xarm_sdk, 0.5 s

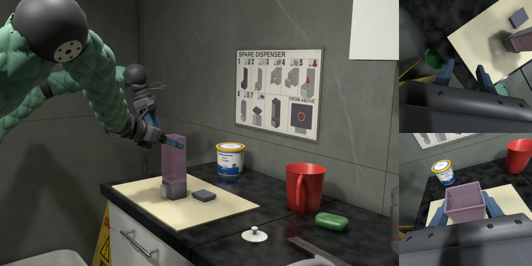R 746 139 187, 84 34 -42, 37 -93 0, 64. L 711 367 191, 32 -14 -94, -40 -92 0, 48. Base. Camera 569 -1074 465, 21 96 -20, 98 -21 0
right.set_servo_cartesian([745.5, 139.0, 187.2, 179.5, -65.2, 22.4])
right.set_gripper_position(497)
left.set_servo_cartesian([711.2, 366.6, 191.5, 180.0, -20.3, -23.4])
left.set_gripper_position(371)
base.move(0.0, 0.0, 0.0)

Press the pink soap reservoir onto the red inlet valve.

right.set_servo_cartesian([744.5, 139.1, 180.9, 179.5, -65.1, 22.4])
right.set_gripper_position(423)
left.set_servo_cartesian([710.8, 366.8, 191.6, 180.0, -20.3, -23.4])
